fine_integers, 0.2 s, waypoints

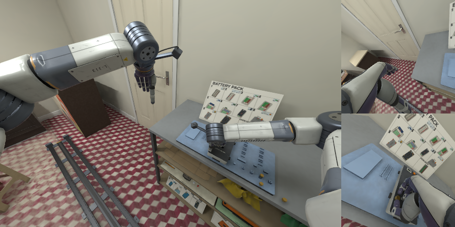R 475 -335 43, -1 0 -100, 60 -80 0, 8, tips 17 30 106, 18 63 108, 7 43 69, -10 41 60, -21 39 55. L 589 -40 341, 0 0 -100, -100 0 0, 96, tips 15 12 123, 21 -106 124, 4 -106 125, -13 -107 122, -28 -104 102. Base. Camera 136 -20 560, 79 -18 -58, -23 -97 0
47539,-33458,4328,-29781,-9989,145,751,1737,3035,10641,1763,6297,10830,676,4275,6922,-977,4134,5964,-2132,3949,5514,58908,-3966,34105,22208,-22209,3,9600,1504,1197,12309,2112,-10565,12424,397,-10619,12530,-1256,-10691,12154,-2816,-10438,10222,0,0,0

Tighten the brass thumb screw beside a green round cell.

47611,-33519,4352,-26381,-17128,76,783,1735,2986,10663,1716,6309,10832,577,4343,7359,-974,4071,6389,-2137,3960,5796,58892,-3963,34118,22215,-22213,-1,9600,1504,1197,12309,2112,-10565,12424,397,-10619,12530,-1257,-10691,12154,-2817,-10438,10222,0,3,0
